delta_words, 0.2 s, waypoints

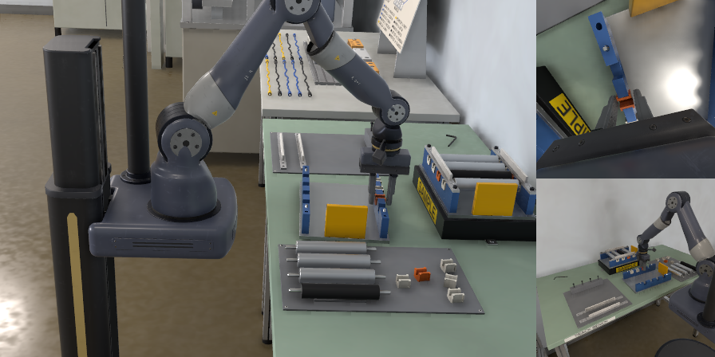R 291 708 1532, 0 100 0, -100 0 4, 30. Base. Camera 756, 2 40 92, 100 -4 0

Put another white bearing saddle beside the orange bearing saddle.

R right 3 up 33 near 5 tipaway 0 B500500500
